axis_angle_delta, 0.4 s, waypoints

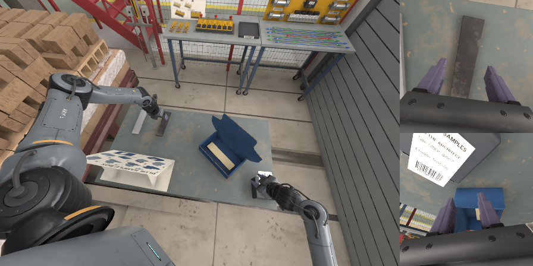R 500 -95 134, 26 41 -87, -97 13 -22, 40. L 446 608 88, 23 13 -97, 49 -87 0, 68. Base. Head 41 62. Camera 208 42 893, 35 31 -88, 66 -75 0

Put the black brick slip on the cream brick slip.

right position: 0.0 0.0 0.0
left position: -0.2 0.0 -7.2; rotation: -0.39 0.54 -0.75 0.4
base: 0.0 0.0 0.0
